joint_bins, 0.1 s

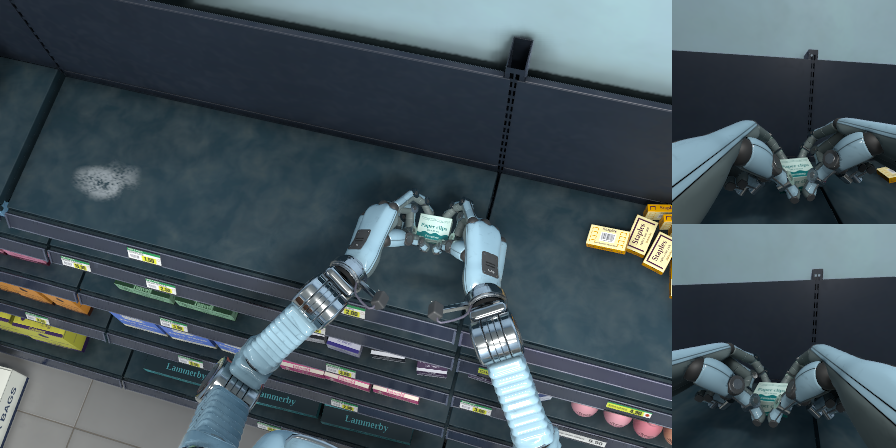R joints 38 23 -16 115 29 -67 54, 590 14 93, 9 64 -76, 98 8 19, 18, tips 17 58 128, 16 118 127, 7 69 79, -10 64 58, -22 62 51. L joints 31 21 -13 124 13 -73 64, 585 51 92, 28 -63 -72, -96 -20 -19, 19, tips 17 -59 128, 17 -118 128, 7 -69 79, -9 -62 63, -21 -61 55. Torso joints 428. Camera 60 -165 1542, 31 23 -92, 38 -92 -10

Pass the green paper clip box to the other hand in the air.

127 128 128 128 128 128 128 9 128 126 128 127 132 128 127 128 130 128 128 128 128 128 128 128 128 128 128 128 128 128 9 128 128 128 128 128 128 128 128 128 128 128 128 128 128 128 128
